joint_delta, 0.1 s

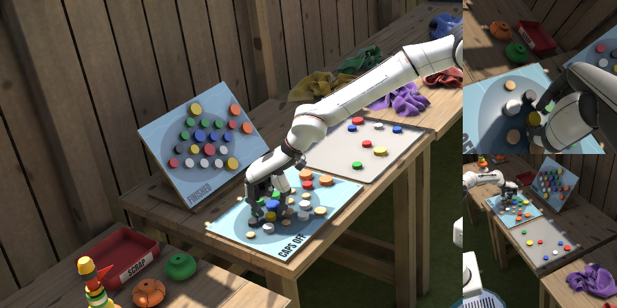R joints -51 25 92 -23 32 13, 509 544 860, 1 0 -100, 76 65 0, 20, tips 21 38 177, 22 94 178, 9 63 90, -14 60 80, -31 59 73. Torso joints 374. Base. Camera -575 1289 1764, 75 -46 -47, -58 -80 -16

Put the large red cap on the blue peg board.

R511481506498517495508t501494500i500507500m500497511r500497510l501497508 B500500500
